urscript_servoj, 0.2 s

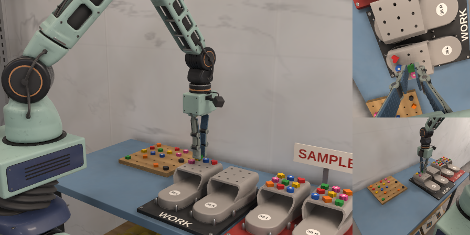R joints 41 36 20 109 -19 39 81, 454 -196 133, -1 0 -100, -100 0 1, 17. Torso joints 418. Base. Camera -497 -849 536, 76 60 -25, 61 -79 -1
servoj([0.7130, 0.6252, 0.3562, 1.8985, -0.3398, 0.6808, 1.4180])
rq_move(224)
set_torso([0.418])
set_base([0.000, 0.000, 0.0000])

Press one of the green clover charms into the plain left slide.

servoj([0.7013, 0.6480, 0.3435, 1.9044, -0.3519, 0.6509, 1.4217])
rq_move(241)
